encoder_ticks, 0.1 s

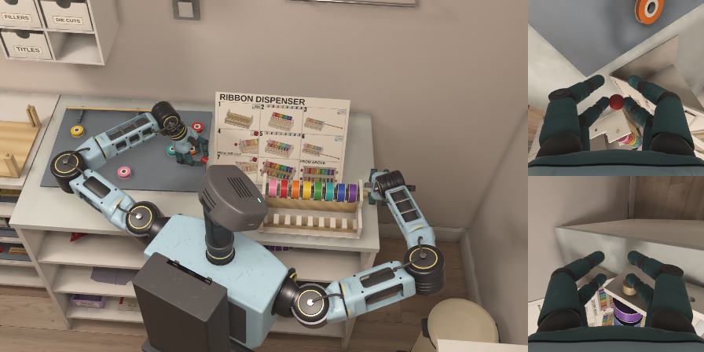R joints 111 51 -118 95 -90 44 21, 623 -208 102, 54 25 -81, -73 -34 -59, 29, tips 19 -23 131, 19 23 131, -19 23 131, -19 -22 131. L joints 109 89 -102 117 -81 75 26, 445 333 112, 27 -25 -93, 96 -1 28, 30, tips 19 23 131, 19 -23 131, -19 -17 133, -19 19 133. Torso joints 569. Base. Camera -566 -425 1544, 57 29 -77, 48 -88 2
3316,2627,711,3130,1020,2547,2292,29,19,-23,131,19,23,131,-19,23,131,-19,-22,131,3291,3057,888,3384,1125,2902,2344,30,19,23,131,19,-23,131,-19,-17,133,-19,19,133,569,0,0,2048

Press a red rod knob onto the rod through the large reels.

3315,2626,710,3132,1018,2545,2297,30,19,-23,131,19,23,131,-19,24,131,-19,-22,131,3276,3038,896,3421,1195,2845,2498,30,19,23,131,19,-23,131,-19,-6,130,-19,8,131,570,0,0,2048
